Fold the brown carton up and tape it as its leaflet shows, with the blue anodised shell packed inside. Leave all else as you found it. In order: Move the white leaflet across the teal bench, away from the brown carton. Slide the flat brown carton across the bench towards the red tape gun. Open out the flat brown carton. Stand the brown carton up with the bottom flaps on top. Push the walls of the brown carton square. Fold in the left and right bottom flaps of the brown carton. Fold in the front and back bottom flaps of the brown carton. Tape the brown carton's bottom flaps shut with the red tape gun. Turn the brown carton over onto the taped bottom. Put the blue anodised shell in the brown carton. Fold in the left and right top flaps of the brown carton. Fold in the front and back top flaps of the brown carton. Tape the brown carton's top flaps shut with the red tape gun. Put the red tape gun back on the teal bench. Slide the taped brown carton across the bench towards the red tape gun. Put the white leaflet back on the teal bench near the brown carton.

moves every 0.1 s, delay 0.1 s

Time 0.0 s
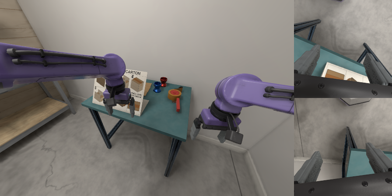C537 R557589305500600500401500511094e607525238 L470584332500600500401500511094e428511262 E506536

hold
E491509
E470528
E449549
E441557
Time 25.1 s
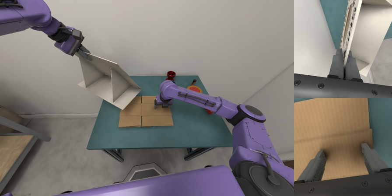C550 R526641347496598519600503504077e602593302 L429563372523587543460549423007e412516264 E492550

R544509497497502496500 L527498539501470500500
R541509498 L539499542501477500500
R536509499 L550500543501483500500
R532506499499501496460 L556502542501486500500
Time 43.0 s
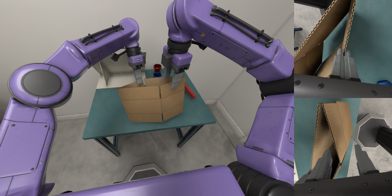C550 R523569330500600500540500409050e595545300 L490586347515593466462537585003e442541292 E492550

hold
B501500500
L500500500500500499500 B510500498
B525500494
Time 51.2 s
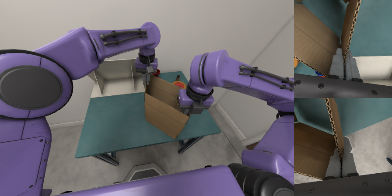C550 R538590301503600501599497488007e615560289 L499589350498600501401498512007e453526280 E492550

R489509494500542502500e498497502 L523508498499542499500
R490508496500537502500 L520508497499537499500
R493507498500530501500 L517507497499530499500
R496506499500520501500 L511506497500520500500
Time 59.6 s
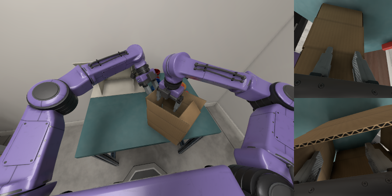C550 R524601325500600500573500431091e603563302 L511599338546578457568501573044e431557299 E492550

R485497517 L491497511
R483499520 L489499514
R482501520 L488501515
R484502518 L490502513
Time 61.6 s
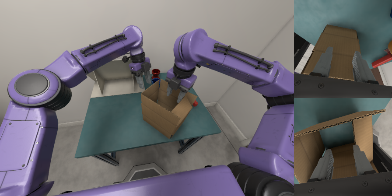C550 R532586322500600501572501431044e606554297 L497591349520596480568500573044e433547295 E492550

R528500476
hold
hold
R500500500
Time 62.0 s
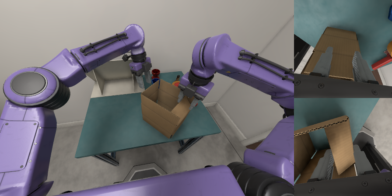C550 R541586314500600501572501431044e616557287 L497591349518597483568500573044e433545295 E492550

hold
R501502499
R505513500500499500500
R509525500
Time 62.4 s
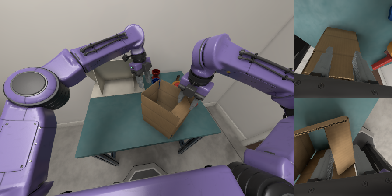C550 R541586314500600501572500431044e616557287 L497591349518597483568500573044e434545295 E492550

R507533502
R502532503 L500500499
R497528504 L502500497
R495522504 L504500495
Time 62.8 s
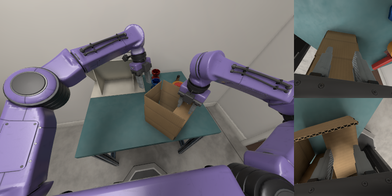C550 R543596315500600501573501431044e618562285 L497591349518597483568500573044e433545295 E492550

R495516503 L506500493
R497510502 L507500492
R498506502 L506500492
L506500493
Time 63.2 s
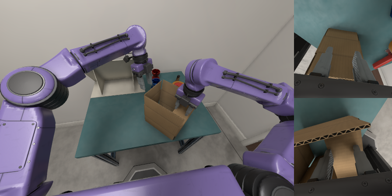C550 R541601316500600501573500432044e618564287 L499591347518597483568500573044e433544294 E492550

L504500496
hold
hold
hold
hold
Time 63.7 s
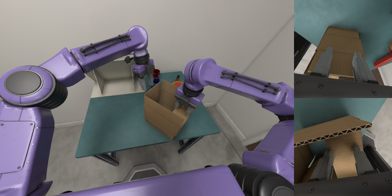C550 R541601316501600500573499432044e618564287 L501591345518597483568500573044e433543294 E492550

hold
hold
L500501502
hold
R499503501
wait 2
L506500498500496500500
L512500496500493500500
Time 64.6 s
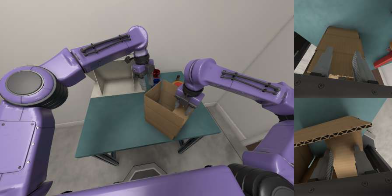C550 R541601316501600500573499432044e618564287 L501591346518597483568500573044e433544294 E492550

L515500493500493500500
L514500492
L513500490497499497500
L514499490495500494500
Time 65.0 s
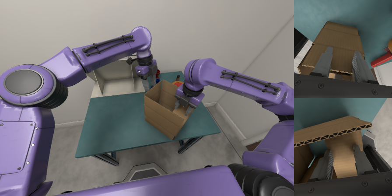C550 R541601316501600500573499432044e618564287 L505591343519597484563500577044e434542294 E492550

L516501489492500491500
L518503489491500489500e497514506
L520508489491500489500e496518507
L520512489491500488500
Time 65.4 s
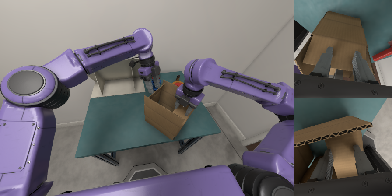C550 R541601316501600500573499432045e618564287 L510591340527593477563500577044e435544295 E492550

L519515491491500488500
L516516493490499488500
L512515495491499489500
L509513496492499490500
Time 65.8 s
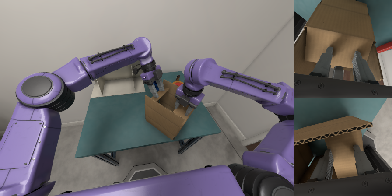C550 R541601316501600500573499432045e618564287 L516595336539586467563500577044e433551297 E492550

L506512496493500492500
L506512497495500494500
L504509498497500496500
hold
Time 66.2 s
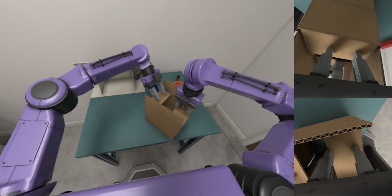C550 R541601316501600500573499432044e618564287 L518598335548579461563501577044e432556299 E492550

hold
L501503500
hold
R499502501500500501500
R498495502500497501500
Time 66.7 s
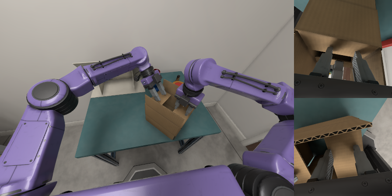C550 R541601316501600500573499432044e618564287 L518599335549577460563500578044e431557299 E492550

R496488504500495501515
R487486512
R479490518e481495522
R480499517
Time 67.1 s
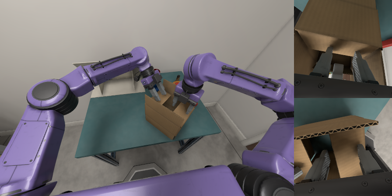C550 R539598318500600500576500435060e616562289 L518599335549577460563500578044e431557299 E492550

R487506511
R494510506
R498511503
R496508504
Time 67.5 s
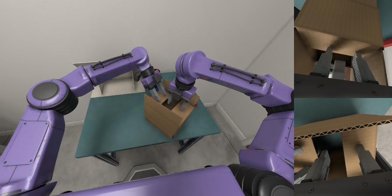C550 R535599322500600500576500435060e612563294 L518599335549577460563500578044e431557299 E492550

R494505506501499500517
R491502507
R491502508500500500527
R493503506
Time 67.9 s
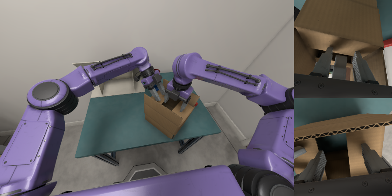C550 R532601324501600500576500435094e609563297 L519599335549577460563500578044e431557299 E492550

R497506504
hold
R500504501
hold
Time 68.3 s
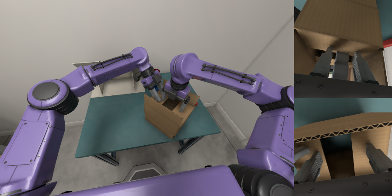C550 R531602325501600500576499435094e608563298 L519599335549577460563500578044e431557299 E492550

hold
hold
L491482507507499504500
L482464511514498507500
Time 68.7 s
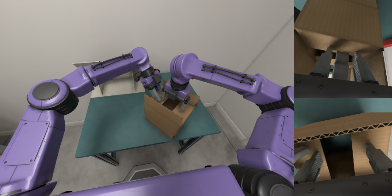C550 R531602325501600500576499435094e608563298 L518600335549577460563500578044e431557299 E492550

L472450505521498510500
L468453490522498511460
L472462473524498512460e463453468
L481473459524497513467e466456464
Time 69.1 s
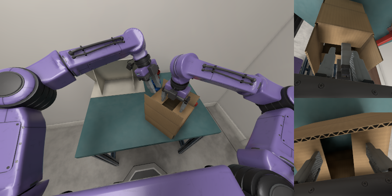C550 R531602325501600500576500435094e608563298 L509584335540589481562489578018e425544293 E492550

L494486449523497512500
L504496444522497512500
L511504443521498511500
L516510446519498510500e514465469
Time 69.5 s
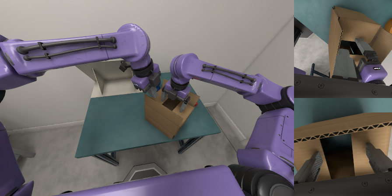C550 R531602325501600500576500435094e609563298 L507579318527596509561475575000e415529281 E492550

L523522454513499507500e524476482
L529531465e531487496
L528525485502500501500e529496505
L523513503502500498500
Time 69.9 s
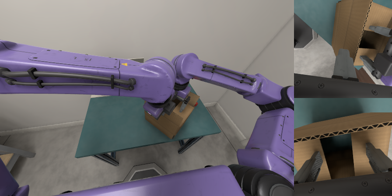C550 R531602325501600500576500435094e609563298 L515587303519595524562469572000e422519273 E492550

L518502515505501494500
L516500518509501491500
L516503520512500489500
L516506520514500487500
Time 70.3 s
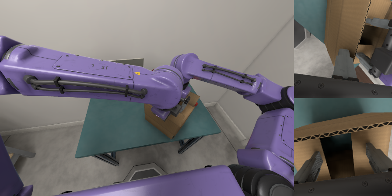C550 R531602325501600500576500435094e609563297 L522589306525592530561460569000e427520275 E492550

R499502499500500501500 L516511520515500487500
L515514518514500488500
L509512512509500492500
hold
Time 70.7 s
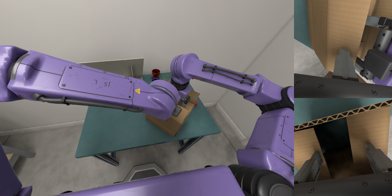C550 R531602325500600501576500435094e609564298 L527592312538581545553441561000e428518274 E492550

hold
hold
R500482499 L501505501
R500462499e494481500 L501507502
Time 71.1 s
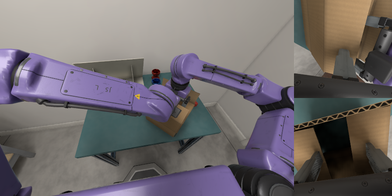C550 R531601325500600500576500435094e609563297 L528592313540579547552438559000e429518273 E492550

R500445500e492472499 L501510502
R500443503499500501460e490471499 L502512503
R501452516494500505460e490479501 L502514504
R502465530489501509461e490491505 L503515504499500501500
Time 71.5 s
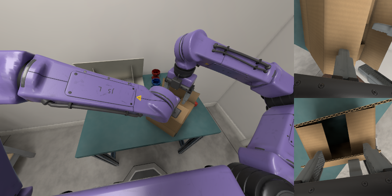C550 R531584325499600500576500435068e607556297 L528594314540578547552438559000e430518274 E492550

R504481544484501513500 L503516504
R505492552481501516500 L502517503
R505502554480501517500 L501516502
R504509551481501517500 L500514501
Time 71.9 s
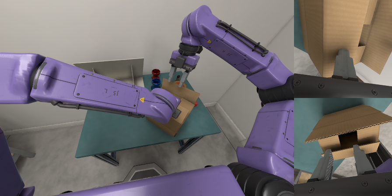C550 R532577339484597481576500435044e603554300 L529597315540578548552438559000e432518274 E492550

R503526538487501512500e486522516
R501539521
R496535503498500503500
R490518490498500502500
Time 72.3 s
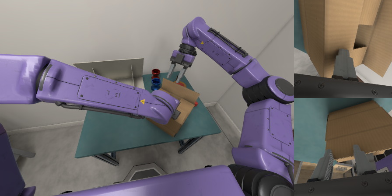C550 R533585351471590467575500434044e597560305 L529599315540578547552438559000e433519275 E492550

R485503483497500503500
R482500480495500504500
R481503479493500506500
R481508478491500508500
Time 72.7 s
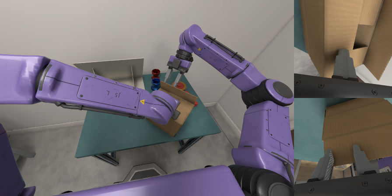C550 R528588345468587463575500434044e599563305 L529599315540579547552438559000e433519275 E492550

R482513480491500508500
R484517481491500508500 L502504502499500501500
R488517485490501508500 L501504502492500507500e504510512
R492516489491501508500e504519499 L500503501485500513500e508516519
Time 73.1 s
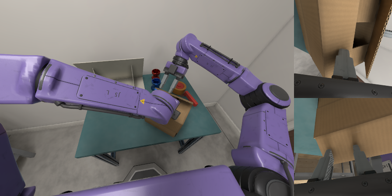C550 R522592339461581455576500435044e600567305 L529599314539580546552439560000e433519275 E492550

R494515493493501505500 L503501505481500516500
R495517495496500503500 L507499509482500515514
R496514496 L511497513486500511510
R498512498 L512498514491500508525
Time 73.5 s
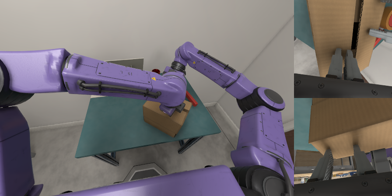C550 R520596337456575450575500434044e601572305 L530598316524593529561462570013e437524281 E492550

L510498512494500505500
L507501508495500504540
L503506504491500507522
L501510502487500511510
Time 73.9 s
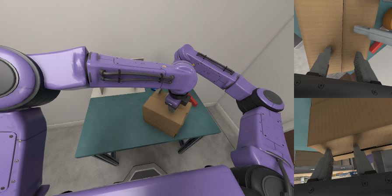C550 R520598337456574450575500434044e601573305 L533597320516597520563474573056e446529285 E492550

L500513502484500514500
L500515501483500514500
L500512501488500510500
hold
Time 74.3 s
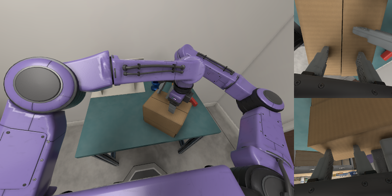C550 R520598337456574450575500434044e601573305 L534600320502600503565497576060e454534286 E492550

hold
L499506500
hold
L499506500500501501500
R501503501500502500500 L499506499500503501500
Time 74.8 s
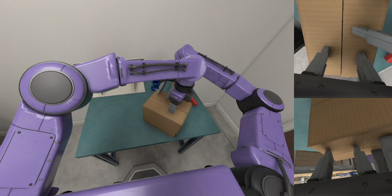C550 R520598337456574450575500434044e601573305 L534600320500600500565500576060e457536287 E492550

R502503501500505500500 L498506498500506501500
R503503501500509500500 L497506496499509500500
R505503501500511499500 L495506495499512501500
R506503502500512499500 L494506495500513501500
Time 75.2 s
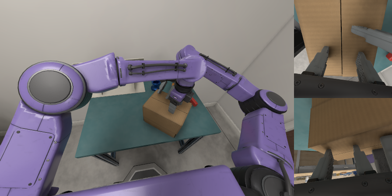C550 R520598337452574453571501429044e603573304 L533600319500600500569500572059e457536287 E492550

R506503502500511499500 L494506496500513501500
R504503501500509500500 L495506496500511501500
R503503501500507500500 L496506498499509501500
L497506499
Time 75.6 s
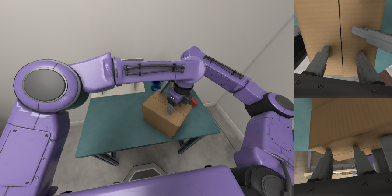C550 R522598337446574460560501420044e608574299 L532600318500600500579500562060e454536288 E492550

R502503502
L498506500500502501500
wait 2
R512492509505494497516
R524484517511488494500
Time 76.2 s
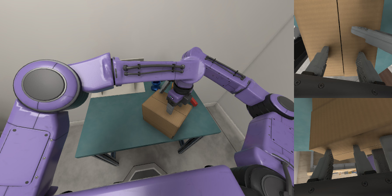C550 R522598337445574461559501419044e609574299 L532600318500600500580500561060e454536288 E492550

R538485526519479492500e493486505
R546498531525473490500e494493505
R552512534529469489500
R553520536530468489500
